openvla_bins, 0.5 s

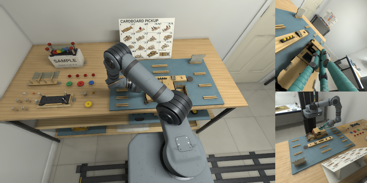R 152 -29 790, 97 8 24, 24 -54 -81, 9. Base. Camera 775, 0 -54 -84

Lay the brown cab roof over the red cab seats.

130 131 133 128 128 128 15 128 128 128
